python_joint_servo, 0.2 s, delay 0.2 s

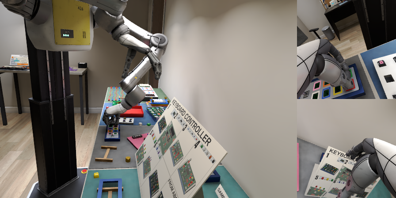R joints 84 58 -83 106 -119 51 -125, 621 -98 355, 5 3 -100, 91 41 6, 104, tips 9 -10 133, 25 112 135, 7 113 135, -11 113 131. L joints 65 30 -109 100 114 -38 -72, 334 50 22, -21 8 -97, 67 73 -9, 0, tips 19 -42 120, 20 -58 122, 7 -48 69, -11 -46 61. Torso joints 905. Base. Camera 1036 -698 480, -51 81 -28, 84 54 6
right.servo_j([1.464, 1.015, -1.441, 1.857, -2.078, 0.889, -2.177])
right.gripper.move(0.104)
right.move_thumb(0.009, -0.010, 0.133)
right.move_index(0.025, 0.112, 0.135)
right.move_middle(0.007, 0.113, 0.135)
right.move_ring(-0.011, 0.113, 0.131)
left.servo_j([1.129, 0.524, -1.901, 1.753, 1.993, -0.670, -1.263])
left.gripper.move(0.000)
left.move_thumb(0.019, -0.042, 0.120)
left.move_index(0.020, -0.058, 0.122)
left.move_middle(0.007, -0.048, 0.069)
left.move_ring(-0.011, -0.046, 0.061)
torso.move(0.905)
base.move(0.000, 0.000, 0.000)

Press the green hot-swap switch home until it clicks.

right.servo_j([1.467, 1.018, -1.439, 1.863, -2.077, 0.893, -2.174])
left.servo_j([1.154, 0.572, -1.934, 1.854, 1.903, -0.567, -1.214])
left.move_thumb(0.019, -0.046, 0.121)
left.move_index(0.020, -0.054, 0.122)
torso.move(0.904)
